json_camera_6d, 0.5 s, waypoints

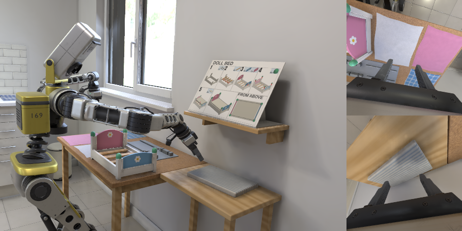R 117 191 1354, 52 81 29, -25 -18 95, 80. L -487 -34 1768, 2 97 23, -60 -17 78, 60. Base. Camera 547, 6 -98 -18
{"right": {"position": [0.117, 0.191, 1.354], "rotation": [-0.819, 0.563, -0.109, -0.252, -0.183, 0.950], "gripper": 0.080}, "left": {"position": [-0.487, -0.034, 1.768], "rotation": [-0.796, 0.150, -0.586, -0.605, -0.172, 0.777], "gripper": 0.060}, "base": [0.000, 0.000, 0.000]}

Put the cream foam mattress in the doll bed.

{"right": {"position": [0.189, 0.235, 1.352], "rotation": [-0.818, 0.568, -0.086, -0.226, -0.181, 0.957], "gripper": 0.080}, "left": {"position": [-0.487, -0.034, 1.768], "rotation": [-0.796, 0.150, -0.586, -0.605, -0.172, 0.777], "gripper": 0.060}, "base": [0.000, 0.000, 0.000]}
